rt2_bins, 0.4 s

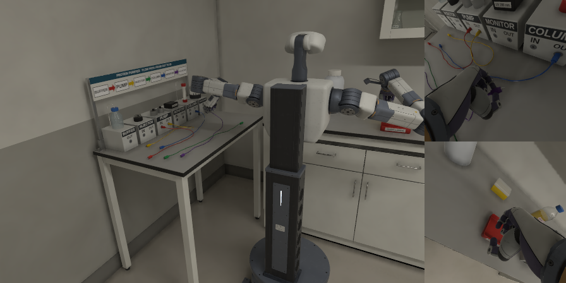R 522 -344 1063, 0 0 -100, 100 0 0, 13, tips 17 27 106, 17 67 108, 6 43 74, -10 40 66, -22 39 60. L 334 685 997, 30 11 -95, 83 -52 21, 1, tips 17 -35 106, 19 -57 108, 6 -45 62, -10 -43 56, -22 -42 51. Base. Camera -1312 -365 1546, 78 50 -37, 52 -85 -6

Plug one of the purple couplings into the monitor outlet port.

0 128 128 128 128 128 128 221 128 128 128 128 128 128 128 128 128 128 128 128 128 128 128 88 178 112 118 116 212 255 128 125 125 129 131 125 128 128 128 128 128 128 128 128 128 128 128 128
